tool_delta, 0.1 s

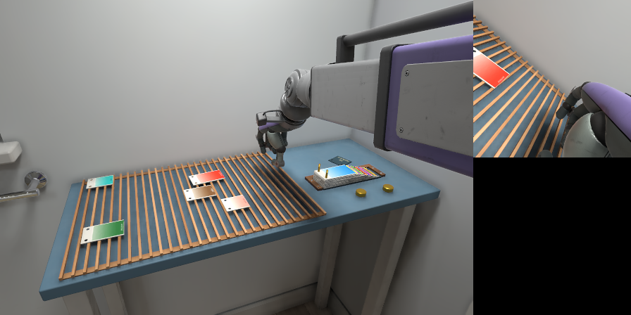R 77 334 643, 0 100 0, -35 0 94, 25, tips 16 18 106, 16 78 105, 6 36 87, -8 31 78, -18 32 70. Base. Camera 396, 0 45 89, 100 1 0

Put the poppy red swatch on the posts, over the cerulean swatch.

R558524500500500498501t500500500i500500500m500500499r500500500l500500500 B500500500
